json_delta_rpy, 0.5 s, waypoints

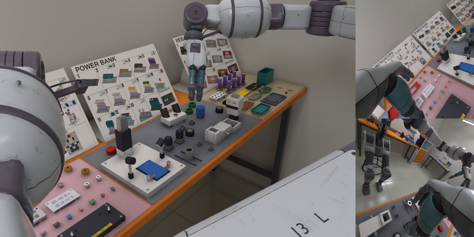R 728 -122 199, 1 2 -100, -58 81 1, 63, tips 21 16 153, 30 100 155, 6 100 155. L 726 419 224, 0 0 -100, -94 34 0, 119, tips 22 14 152, 30 -130 154, 6 -130 154. Base. Camera 129 645 608, 59 -66 -47, -75 -66 -2

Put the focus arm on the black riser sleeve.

{"right": {"position": {"x": -30.1, "y": -72.8, "z": -1.1}, "rotation": {"roll": -0.8, "pitch": 0.2, "yaw": 36.6}, "thumb": {"thumb_x": 0.1, "thumb_y": 0.3, "thumb_z": 0.0}, "index": {"index_x": 0.0, "index_y": 0.2, "index_z": 0.0}, "middle": {"middle_x": 0.0, "middle_y": -0.7, "middle_z": -0.1}}, "left": {"position": {"x": 0.0, "y": 0.2, "z": 0.1}}}
